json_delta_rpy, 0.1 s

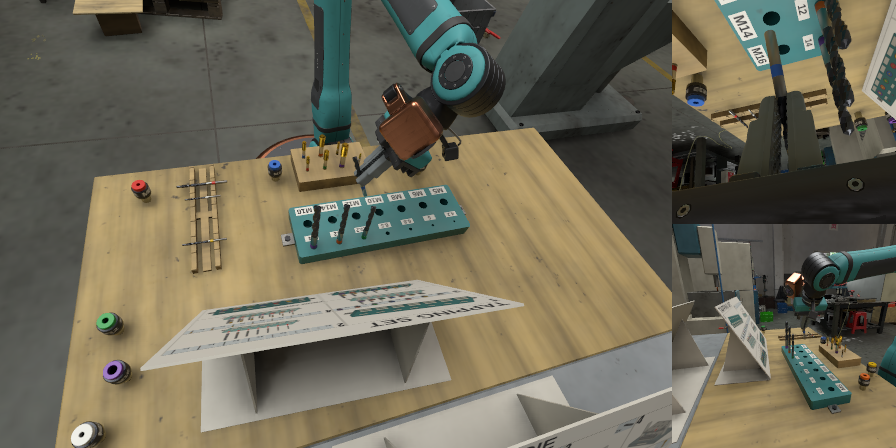R 423 -159 171, -14 -54 -83, 97 -25 0, 7. Camera 751 -438 627, -46 33 -83, 45 89 11

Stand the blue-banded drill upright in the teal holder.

{"arm": {"position": {"x": 14.0, "y": 13.5, "z": -0.7}, "rotation": {"roll": -4.3, "pitch": 1.1, "yaw": -0.1}, "grip": 0.00}}
